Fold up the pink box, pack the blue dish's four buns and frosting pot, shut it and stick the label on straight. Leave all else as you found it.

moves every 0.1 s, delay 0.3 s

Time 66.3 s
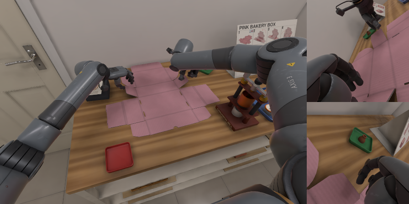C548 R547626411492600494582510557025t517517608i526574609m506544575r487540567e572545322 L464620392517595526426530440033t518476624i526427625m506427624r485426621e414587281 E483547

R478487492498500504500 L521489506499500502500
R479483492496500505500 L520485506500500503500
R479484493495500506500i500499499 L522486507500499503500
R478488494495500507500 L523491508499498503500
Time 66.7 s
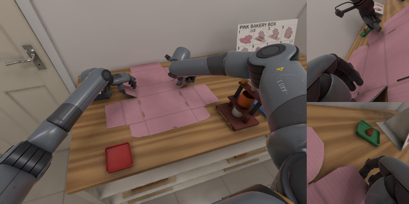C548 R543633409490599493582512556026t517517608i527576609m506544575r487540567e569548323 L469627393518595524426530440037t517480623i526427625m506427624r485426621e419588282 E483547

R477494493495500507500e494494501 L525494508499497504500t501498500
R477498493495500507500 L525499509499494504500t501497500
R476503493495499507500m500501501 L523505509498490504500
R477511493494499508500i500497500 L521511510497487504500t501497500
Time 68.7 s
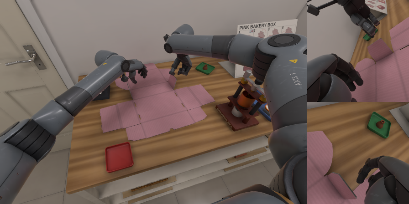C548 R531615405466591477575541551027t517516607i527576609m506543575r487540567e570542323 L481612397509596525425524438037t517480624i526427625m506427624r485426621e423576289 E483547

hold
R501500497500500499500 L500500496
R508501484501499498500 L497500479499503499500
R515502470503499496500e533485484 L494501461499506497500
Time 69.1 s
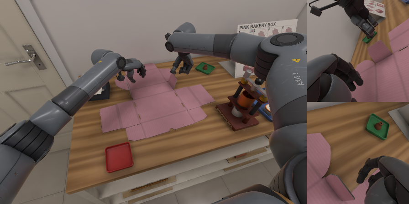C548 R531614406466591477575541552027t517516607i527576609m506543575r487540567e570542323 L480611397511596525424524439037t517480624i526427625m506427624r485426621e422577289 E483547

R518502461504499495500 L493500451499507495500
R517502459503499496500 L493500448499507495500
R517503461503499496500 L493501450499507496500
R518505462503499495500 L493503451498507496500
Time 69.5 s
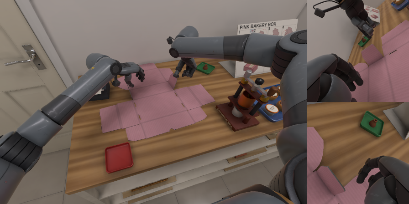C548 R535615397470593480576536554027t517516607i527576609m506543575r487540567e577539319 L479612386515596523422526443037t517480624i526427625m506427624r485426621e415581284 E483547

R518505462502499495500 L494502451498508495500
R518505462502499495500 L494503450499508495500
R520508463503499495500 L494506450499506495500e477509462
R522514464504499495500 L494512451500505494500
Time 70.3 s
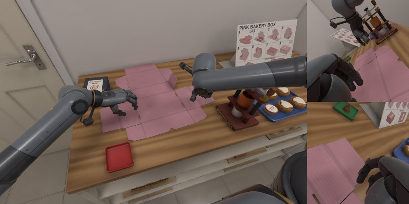C548 R551620367484598489579520559027t517516607i527576609m506543575r487540567e601534299 L473615346531593518417536457037t517480624i526427625m506427624r485426621e391595254 E483547

R507529492e497506505 L500527490501500497500
R501525497 L501524497
R497514499 L503515501
R494504499 L506505503
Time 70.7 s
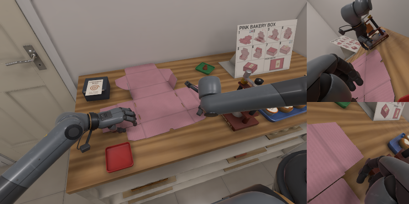C548 R560634357491599494580511560027t517516607i527576609m506543575r487540567e605537295 L472628333541589522421547460037t517480624i526427625m506427624r485426621e389601238 E483547

R493502497 L508504503
R493502498 L508504503
R495502499499500500500i500499501 L506504502t500501500
R496502500
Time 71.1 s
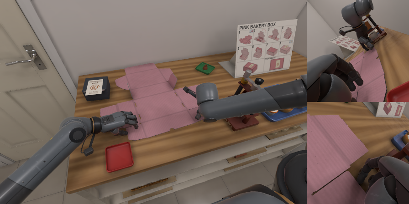C547 R559639357491599494580510560027t517516607i527576608m506543575r487540567e604538298 L474632333542588522421547460035t517479624i526427625m506427624r485426621e391602237 E483547

R496501500i500496501 L503504502
R496500500 L503502502t501498500
R497499501i499495500 L503500501
R497498501i499494500 L503498501t501496500
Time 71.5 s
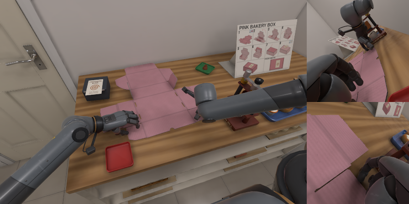C547 R558639356492600494580510559028t517516607i527579609m506543575r487540567e603539299 L475631334541589522421546460038t516482624i526427625m506427624r485426621e391603239 E483547

R497496500i499494499 L502497501
R496494499i499493499 L502495501t501494500
R496493499 L502493500t502492499
R497492499i499493498 L502492500t502490499
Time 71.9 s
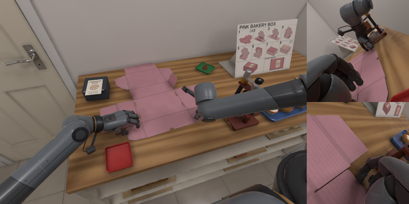C548 R558638356492599494580510559028t517516607i527579610m506543575r487540567e603538298 L475631333541589521421546460040t516484624i526427625m506427624r485426621e391602238 E483547

R497492499 L503491501t502489499
R496492499 L504491501t503488499
Ri499493498 Lt503487498
Lt503486498
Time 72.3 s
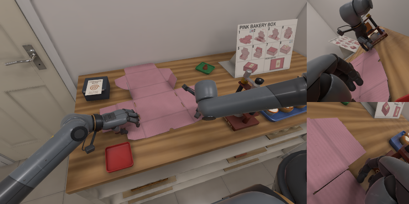C548 R558635356491599494580511559027t517516607i527577610m506543575r487540567e604537297 L475628333541589521421546460042t516485624i526427625m506427624r485426621e391602238 E483547

Lt503485498
L503499501t503485498
R496498499i499493498 L504497501t503484498
R493491498 L507490502500500500500t503483497
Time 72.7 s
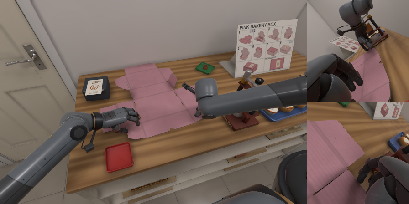C548 R557633356492599494580510559027t517516607i527577609m506543575r487540567e604537296 L476627334541589521421546460041t516484624i526427625m506427624r485426621e391602239 E483547

R489483496 L512483504499500502500
R485481495 L516481506498500503500t503483497
R483483494 L519483507497500504500t503483497
R481486494 L522486508496500505500
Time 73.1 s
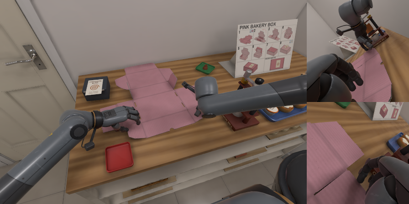C548 R556631356492599494580510559027t517516607i527576609m506543575r487540567e604536296 L476624334539590521420545460040t517483624i526427625m506427624r485426621e391601240 E483547

R480489493499499500500 L525490509496500506500
R480492493 L526494509496500507500t502493499
R483494492499499500500i500499500 L522496508496500507500t501500501
R501495490498496502500i500501501 L505498500497501506500t500505502
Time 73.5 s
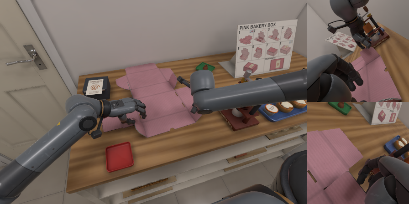C547 R551624354492599495580510559025t517516607i526573607m506543575r487540567e604534296 L482617336533593517417537458030t518473622i526427625m506427624r485426621e393599250 E483547

R523497490498493503500i500502501 L485501491498502504500t499507502
R538504499498495503500i500504501 L468507484500501501500t498510502
R541514509i500504501 L461515483501500498500t498509501
R527527510499499501500 L472527490t499507501
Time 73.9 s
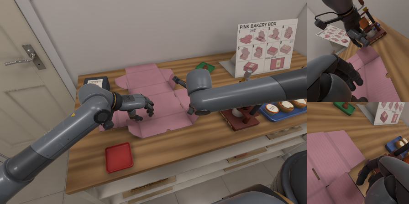C548 R547621349490599492577513562024t517516607i526571608m506543575r487540567e603534296 L488615337522597511413525458025t519469622i526427625m506427624r485426621e397596259 E483547

R507534504499500501500 L491534499500500499500t499504500
R490524498499500501500i500501500e493505515 L510525506
R480506493499500502500 L522507508
R478490492497500504500 L524492507500500501500
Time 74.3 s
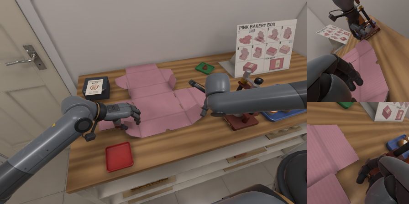C547 R560629352488599490575516565026t517516607i527575609m506543575r487540567e609533288 L475623333524596512413527458035t517478624i526427625m506427624r485426621e389596248 E483547

R479484491495500505500 L522485507500500502500
R479482492494500506500 L522485508499501503500
R478486492494500507500 L523489509498500503500
R477492493494500507500 L525495510498497503500
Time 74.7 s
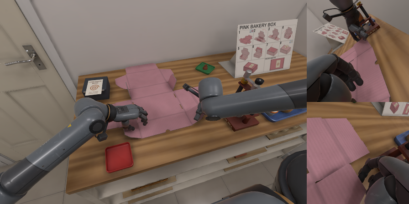C548 R552630349484598486574521564027t517516607i527576609m506543575r487540567e606534292 L483626335523597511413526458036t517480623i526427625m506427624r485426621e394599252 E483547

R475496493494500507500 L525499511498493503500
R477501492494500506500 L522504511498488503500
R480505493496500505500 L519508510498484504500
R483510494497500503500 L516512509498482504500
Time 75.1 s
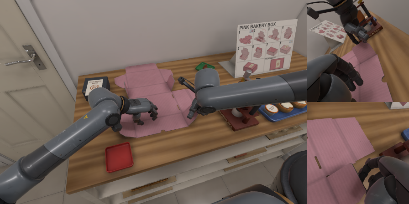C548 R543626346475595479572532562027t517516607i527576609m506543575r487540567e606533292 L492622338519598509412521457037t517480623i526427625m506427624r485426621e401598261 E483547

R485513495497500503500 L514515509498482503500
R486518495497500504500 L512520508498483503500
R488520496497500504500 L509521507498485502500
R493514498 L506514503499491501500
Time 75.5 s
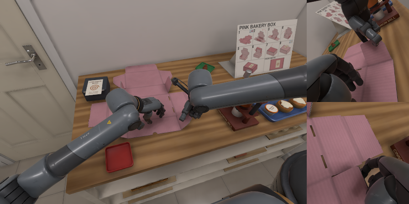C548 R534627343469591473569541559027t517516607i527576609m506543574r487540567e603534297 L501625343511599509423514438037t517480623i526427625m506427624r485426621e410601266 E483547

R499503500m500501501 L501503500500498500500
R504490501501500498500 L496489497502506499500
R508479502502500497500 L492477494503512498500
R511475503503500496500 L489473492503515498500
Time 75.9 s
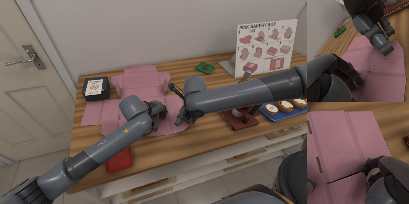C548 R530634341464588470567547557027t517516607i527576609m506543574r487540567e600537300 L505633345507599508437510423037t517480623i526427625m506427624r485426621e418606265 E483547

R514476504504500496500 L487474492502516498500
R516477506503499497500 L485475492502516497500
R518478507503499497500 L483476491501515497500
R519480506503500496500 L482477490501515497500
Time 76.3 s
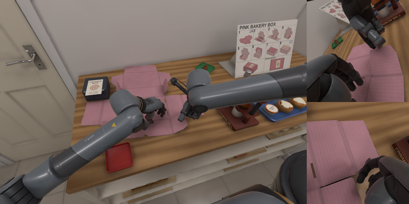C548 R534626343468591473569542559027t517516607i527576609m506544575r487540567e603534297 L501624343511599510425515436037t517480623i526427625m506427624r485426621e413603266 E483547

R518481506503500497500 L482478490502514497500
R511488504501500498500 L489487494501509498500
L496496498
hold
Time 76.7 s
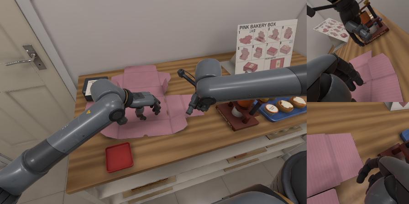C548 R542617345473593477571536561027t517516607i527576609m506544575r487540567e606531291 L494614339517598510413520455037t517480623i526427625m506427624r485426621e403596265 E483547

hold
hold
hold
hold
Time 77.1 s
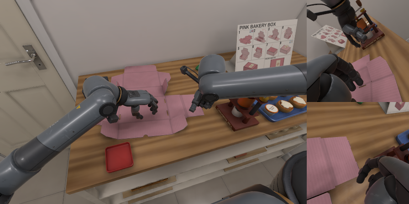C548 R543615346474594477571535561027t517516607i527576609m506544575r487540567e607530288 L492612338519598509411521459037t517480623i526427625m506427624r485426621e400594265 E483547

L500501500
hold
hold
hold
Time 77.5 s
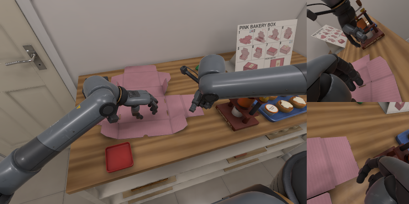C548 R543615346474594477571535561027t517516607i527576609m506544575r487540567e607530289 L492612338519598509411521459037t517480623i526427625m506427624r485426621e400594265 E483547

R493502493502504498500 L477501496501503499500
R487504487503508497500e493499511 L455502493501506497500
R483504485503509496500 L444501491501507496500
R482503485503510495500 L444501491501507496500
R483505485502510495500 L445502492501507497500e481496473
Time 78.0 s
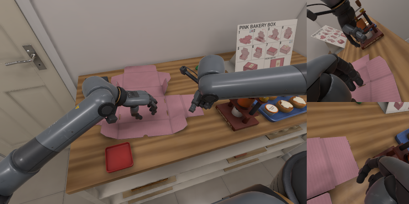C548 R542615345474594479573533560027t517516607i527576609m506544575r487540567e606530289 L488612338519598509410521461037t517480623i526427625m506427624r485426621e397594263 E483547

R486506486502509496500 L446503493501507497500
R489512488503508495500 L448508493502507494500
R493519490503507494500 L453515493502506492500
R495526494503504494500 L470523495502503492500
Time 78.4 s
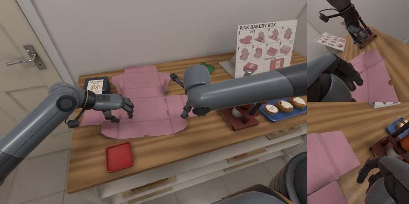C548 R536617339478597487583525550027t517516607i527576609m506544575r487540567e603531297 L466613335526596509408527470037t517480623i526427625m506427624r485426621e387592250 E483547

R497528498502502496500 L489525498501501494500
R500518500501500498500 L500517500501500496500
R502506500 L502506501500500499500
R501501499
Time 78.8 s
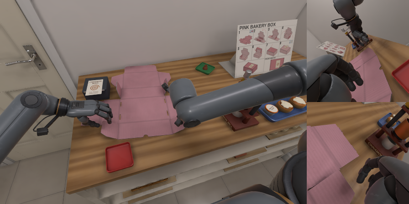C548 R532623336484598492589518543027t517516607i527576609m506544575r487540567e596536306 L448617333535593509409536478037t517480623i526427625m506427624r485426621e384594241 E483547

hold
R498499500 L500499500
R495496500 L505497501500500501500
R491493499500500501500 L510494501500500502500
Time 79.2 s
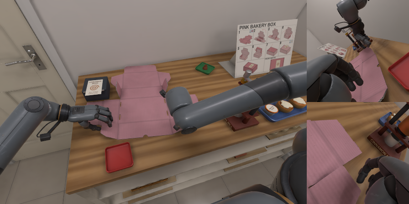C548 R532630335487599494589514543027t517516607i527576609m506544575r487540567e594539308 L447623332540591510411541479037t517480623i526427625m506427624r485426621e385596240 E483547

R488490498499500503500 L514490501499500504500
R485487498498500504500 L517488502498501506500
R481486498497500506500e495491502 L521490502498501507500t501498500
R477489498496500507500i500497500 L525493503498502507500t501496500
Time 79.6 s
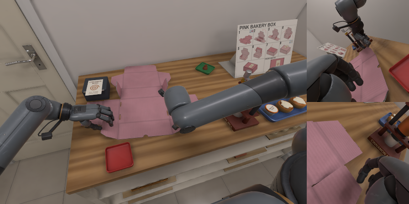C548 R530629335487599494589514543027t517516607i527576609m506544575r487540567e593538308 L449623333539592509411540479037t517480623i526427625m506427624r485426621e386595241 E483547

R474494498495499508500 L529498503498502506500
R474499499495499509500 L530503504498500505500t502492500
R475500499495500509500i500498500 L530506506499496505500t502493500
R476503497496500509500 L529508506499491505500t501493499
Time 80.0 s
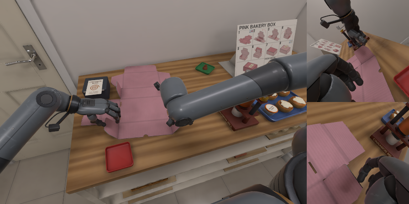C547 R522622335479597491588523541028t517516607i527577609m506544575r487540567e591535310 L457617334528596507406529480042t516485624i526427625m506427624r485426621e386592248 E483547

R478507498497500508500 L524511505499487505500
R481511498497500507500i500501500 L519514505499484504500t500499500
R484514499497500506500 L516517506498483504500t499503500
R486517500498500504500 L514520507498483504500
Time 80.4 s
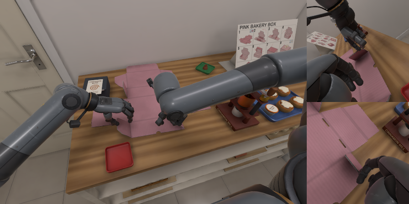C548 R511622333467593484584537540027t517516607i527575609m506544575r487540567e588536312 L469619335519598505406520473035t518478624i526427625m506427624r485426621e390593254 E483547

R488521502498500503500e489510508 L511522507499484503500t499503500
R490521503 L508522507499486502500
R495514502500500501500 L504515504499492501500
R499503500 L501503501
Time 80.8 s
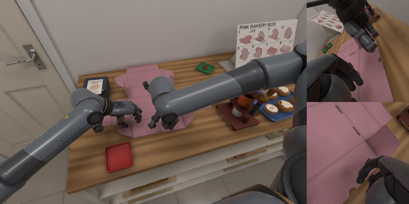C548 R503628333459589481581545538027t517516607i527575609m506544575r487540567e585541315 L476626338511599506414513451035t517478623i526427625m506427624r485426621e394597255 E483547

R505489500501500499500 L496489498502506499500
R510478500502500497500 L491478496503512498500
R512474501503500495500 L487472496502515497500
R514476502502500495500 L486473495501516497500
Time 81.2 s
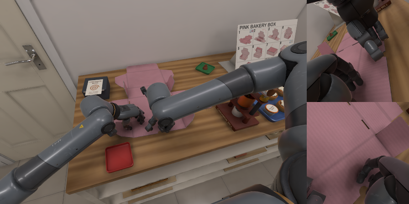C548 R500634334458588480580547538027t517516607i527575609m506544575r487540567e582544317 L479632339509599506421510440036t517479623i526427625m506427624r485426621e398600255 E483547

R516477503502500496500 L483474496501515497500
R518478504502500496500 L481476497501515496500
R520479504502500496500 L480476497501515496500
R519481504501500496500 L481478497501514497500
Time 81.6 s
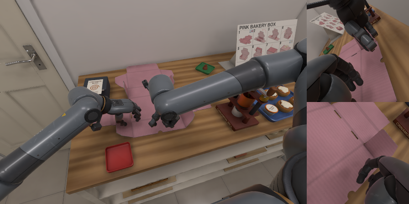C548 R506624334463591483582541539027t517516607i527576609m506544575r487540567e585538315 L474622338513599507411515457036t517480623i526427625m506427624r485426621e392594256 E483547

R512488503501500497500 L487486498500509498500
R504496501
hold
hold
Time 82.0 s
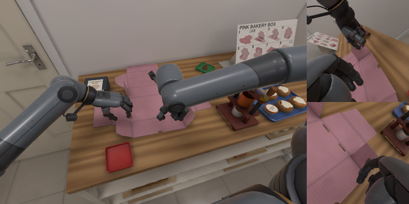C548 R514615336468594485585535540027t517516607i527576609m506544575r487540567e591533309 L466612337520598505405521478036t517480623i526427625m506427624r485426621e388588257 E483547

hold
hold
R519501505501498498500e510496490 L516507503500497501500
R538503511502496496500e522495479 L531514506500495501500
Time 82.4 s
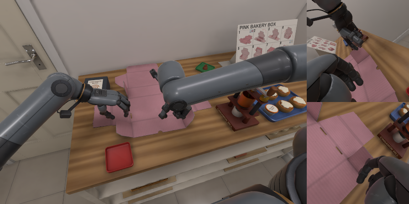C548 R515614336469594486585534540027t517516607i527576609m506544575r487540567e591533309 L465611336521598504404521481036t517480623i526427625m506427624r485426621e388588257 E483547

R547504513503495496500e526497473 L539516507500494500500
R546505513503495496500e523499474 L539517508500493500500
R539509511502495496500e517499479 L534520507501493500500
R530514509502496496500e512502486 L528524505501495500500
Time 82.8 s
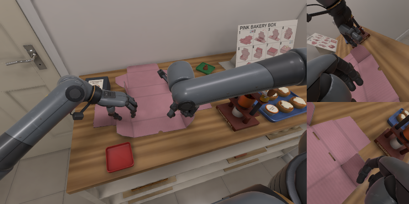C548 R526615339473595486585530544027t517516607i527576609m506544575r487540567e596532304 L473615338520598505405520476036t517480623i526427625m506427624r485426621e391589259 E483547

R516519505502498497500 L517528503
R504523501 L509529502500499499500
R495519499501500499500 L504526501
R489510498 L501519500
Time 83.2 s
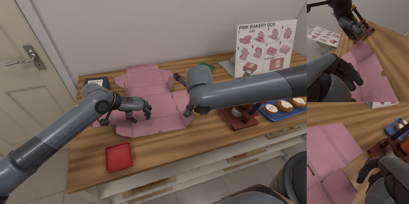C548 R540619343479597487583525550027t517516607i527576609m506544575r487540567e603532295 L485622340519598507407520469036t517480623i526427625m506427624r485426621e398594263 E483547

R482500496499500502500 L500510499
R479492495497500505500
R477492495496500507500m500499500 L500504500
R477496496495500507500
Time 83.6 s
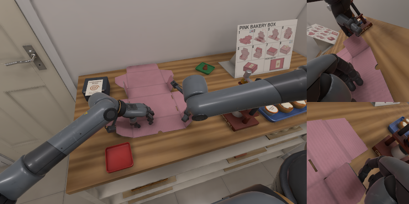C548 R540627343481597488583523551027t517516607i527576609m506544575r487540567e602535298 L488633341520598507408521468036t517480623i526427625m506427624r485426621e401598262 E483547

R477501496495500507500 L500504500500500500500t501501501
R477505496496500507500
R479510496496500506500 Lt501501501
R482513497496500506500e492504509
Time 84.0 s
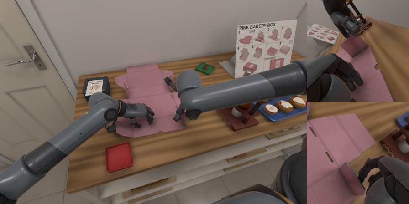C548 R528624341471594483580534549027t517516607i527576609m506544575r487540567e599535302 L488633341519598507408521468036t516479623i526427625m506427624r485426621e401598262 E483547

R486516498497500505500 Lt501502500
R489517499498500503500
R492518499498500502500
R494516499499500502500 Lt501502501
